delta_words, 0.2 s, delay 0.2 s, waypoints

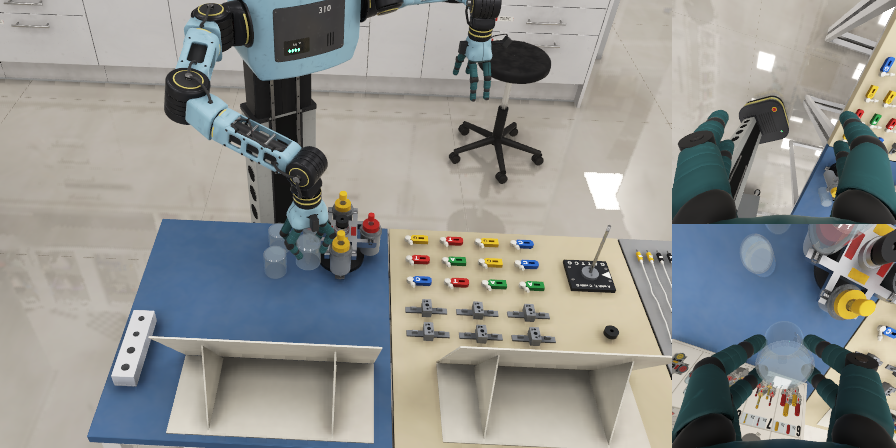R -41 1037 1037, 0 100 0, 93 0 36, 38, tips 19 -26 130, 19 28 131, -19 28 131, -19 -26 130. L 381 921 1551, 0 100 0, 21 0 -98, 112, tips 19 66 131, 19 -66 131, -19 -66 131, -19 66 131. Base. Camera 1226, 1 68 73, 100 -2 0

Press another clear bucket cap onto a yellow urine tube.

R right 57 up 33 away 54 ccw 9 close 14t499522492i500466485m500466485r500533486 L away 1 tipaway 0 B500500500
